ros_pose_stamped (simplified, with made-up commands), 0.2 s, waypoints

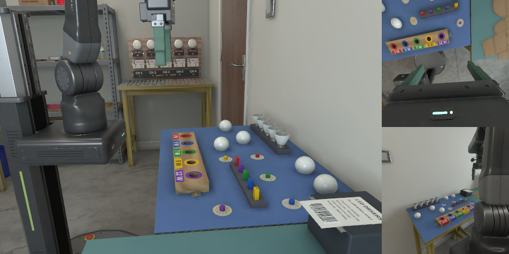R 385 -310 1120, 0 0 -100, 0 -100 0, 110. Base. Camera 458 -936 1148, -3 96 -29, 100 2 -2
pose: {position: {x: 0.3853, y: -0.3096, z: 1.1200}, orientation: {x: -1.000, y: 0.000, z: 0.001, w: 0.001}}
gripper: {position: 0.1100}
base: {forward: 0.0000, left: 0.0000, turn_left: 0.000}

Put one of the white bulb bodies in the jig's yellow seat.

pose: {position: {x: 0.3848, y: -0.3096, z: 1.1202}, orientation: {x: -1.000, y: 0.000, z: 0.000, w: 0.000}}
base: {forward: 0.0099, left: -0.0337, turn_left: 0.049}
